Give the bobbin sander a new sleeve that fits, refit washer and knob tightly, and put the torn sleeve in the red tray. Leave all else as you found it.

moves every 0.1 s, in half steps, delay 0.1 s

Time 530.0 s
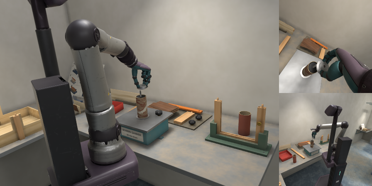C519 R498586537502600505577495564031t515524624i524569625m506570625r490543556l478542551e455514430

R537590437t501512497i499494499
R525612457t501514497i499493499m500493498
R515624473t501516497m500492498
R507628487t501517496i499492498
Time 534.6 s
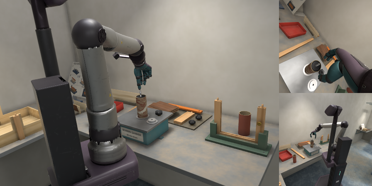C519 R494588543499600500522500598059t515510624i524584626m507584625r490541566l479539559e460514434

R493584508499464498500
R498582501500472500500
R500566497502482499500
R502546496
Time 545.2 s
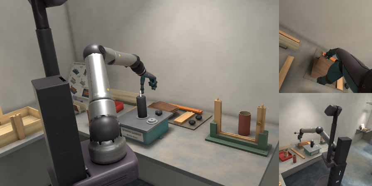C519 R510616604499600500578501562078t515500624i523593625m507593625r490540566l479539560e449539509

R631496440499532498500
R628496437500532497500
R626496433500532497500
R625496429502532499500e540512512
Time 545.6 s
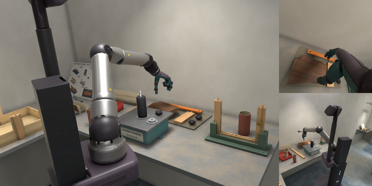C519 R529615595500600500587500549078t515500624i523593625m507593625r490540566l479539560e454540510

R624496428500532500500
R623496423500532500500
R620496420500532500500
R617496415500532500500
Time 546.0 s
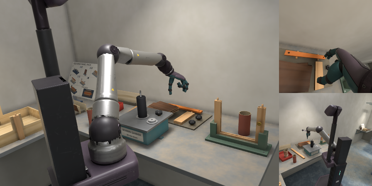C519 R550615584500600500595500532078t515500624i523593625m507593625r490540566l479539560e462541512

R614496412500532500500
R612496409500532500500
R610496407500532500500
R608496404499532498500
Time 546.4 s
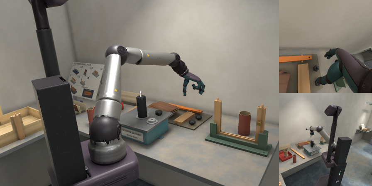C519 R572615567499600500599501511078t515500624i523593625m507593625r490540566l479539560e473543512

R605498401499532498500
R603498398499532498500
R603496398502532499500
R602496397502532499500e566526496
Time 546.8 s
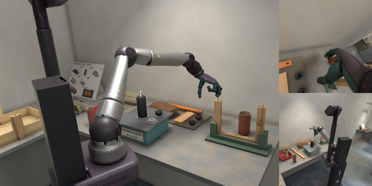C519 R587615553500600500600500495078t515500624i523593625m507593625r490540566l479539560e480545512

R602496397502532499500e570530495
R600500398500532500500
R600504398500530500500
R594510403500528500500
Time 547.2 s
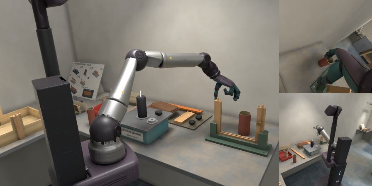C519 R606615534499600500597500475078t515500624i523593625m507593625r490540566l479539560e495551510

R586518412500526500500
R563526432499518498500
R542530454
R521522475
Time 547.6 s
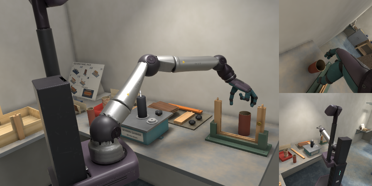C519 R618618523499600500593500464078t515500624i523593625m507593625r490540566l479539560e505556507

hold
hold
hold
hold
R503516498
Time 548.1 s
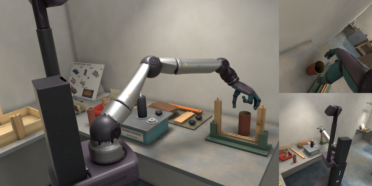C519 R620620521500600500593500463078t515500624i523593625m507593625r490540566l479539560e507558507

R508534497t500505500i500495500m500495500
R508548497
R505548496t500505500i500495500m500495500
R500544497t500505500i500495500m500495500
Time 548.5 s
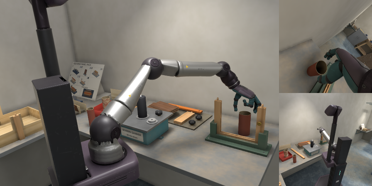C519 R621626521500600499593500463069t515504624i523588625m506589625r490540566l479539560e508560507

R499536498t500505500
R499524498m500498500
Rm500499500
Rt500505500i500497500m500497500r500500499
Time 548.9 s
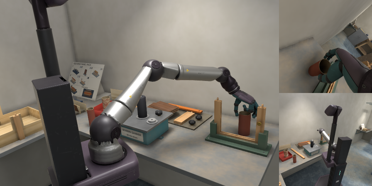C519 R621632521500600499593500463060t515509624i523584625m506585625r490540566l479539560e509562508

Ri501495500m500495500r499500500
Rt500504500m500495500r500500501
Rt500504500i500495500m500495500r500500501
Rt500499500i500495500m500495500
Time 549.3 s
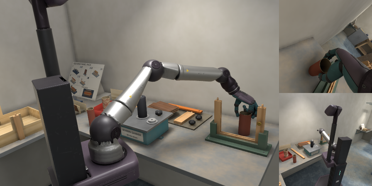C519 R621632521500600499593500463052t515513624i524580625m506580625r490540566l479539560e509562508

Ri499500500m500499500
Rt500506500i500499500m500499500r500500499
Rt501515499i499497500m500497499r500500497l500500497
Rt501518497i499492499m500494498l501500497
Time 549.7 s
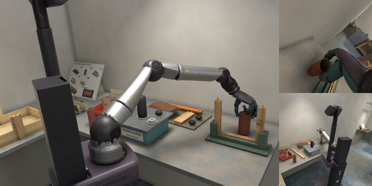C519 R621632521500600499593500463051t515513625i524579625m506578625r490540566l479539559e509562508

Rt501515498m500493498r500500497
Rt500515497i499489498m500491498r500500497l501501497
Rt500515498r500500497
Rr500500497
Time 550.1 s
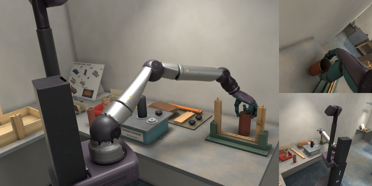C519 R621632521500600499593500463048t515515624i524578625m506578625r490540562l479540555e509562508

Rt501516498i499491499r500500497l500500498
hold
Rr500501497l500500498
R499486498
R499466498
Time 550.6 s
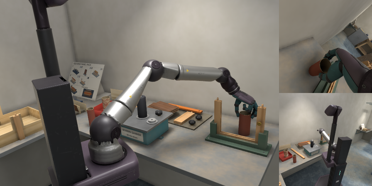C519 R621632521500600499593500463048t515515624i524578625m506577625r490540558l479540552e509562508

R499436498r499501499l500501499
R499408496
R490392503501496502500
R472394512501488502500r500502499l500501499
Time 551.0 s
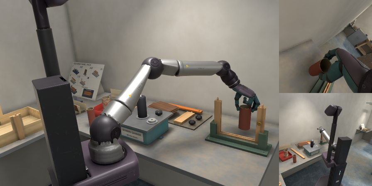C519 R621619521500600500593500464048t515515624i524578625m506577625r490541557l478541551e508557506

R445406531500480500500e446442497
R418424547500474500500e421436504
R397436556500470500500e406432503
R384446556500470500500
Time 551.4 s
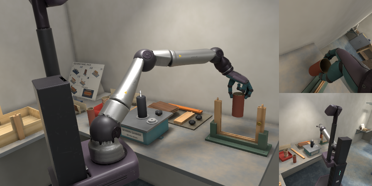C519 R609605528500600500597500476048t515515624i524577625m506577625r490543556l478542551e497547506

R376448550500468500500
R372450545500468500500
R371450536500468500500
R368450530501470502500
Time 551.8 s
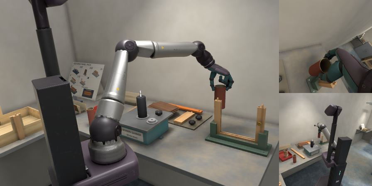C519 R591598536501600500600499492048t515515624i524577625m506577625r490543556l478542551e483537503

R367450526500470503500
R367450522500468503500
R366450517498468501500
R365450513500468500500
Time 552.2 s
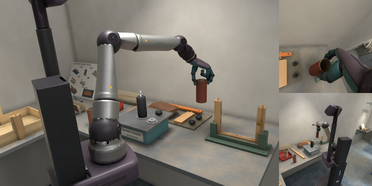C519 R569589541500600500599500510048t515515624i524577625m506577625r490543556l478542551e467526494

R365450510500470500500
R365452507500470503500
R367452506498468501500
R366450504498468501500
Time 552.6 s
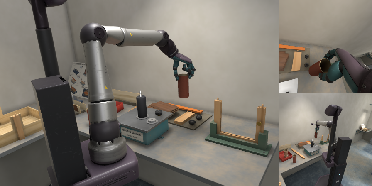C519 R546581543500600500596500528048t515515624i524577625m506577625r490543556l478542551e455518477

R364450503500468500500
R365450500500470503500
R365452500500468503500t502517498
R365454500500468503500
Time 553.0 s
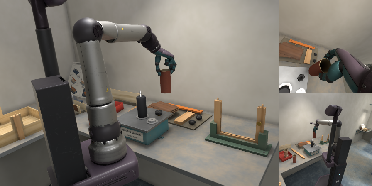C519 R521572544500600500588500547048t515515624i524577625m506577625r490543556l478542551e457513450

R365460500500470500500
R371466498500472500500e538506439
R389484499500476500500e519506459
R419510498500482500500e505504478
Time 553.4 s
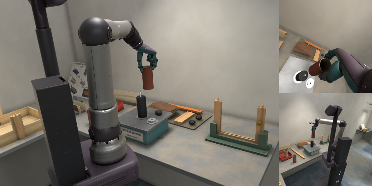C519 R502567545500600500580500560048t516515625i524578625m506577625r490543556l478542551e464513439

R449532497
R475544497
R490540497500498503500
hold
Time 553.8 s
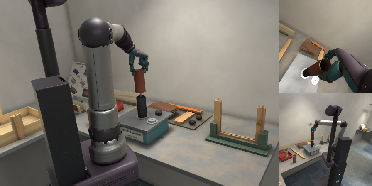C519 R493573545500600500577500564048t516515625i524578625m506577625r490543556l478542551e465513436

hold
hold
R500500497
hold
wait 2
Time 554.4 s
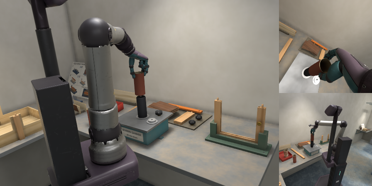C519 R493574545499600500576501565048t516515625i524578625m506577625r490543556l478542551e465513437

R503506498
R504514499
R504520499
R503520500
R502518499502500499500
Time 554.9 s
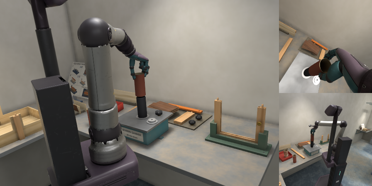C519 R493577545499600500576501565048t516515625i524578625m506577625r490543556l478542551e464513438

R500516497
R500512497
hold
hold
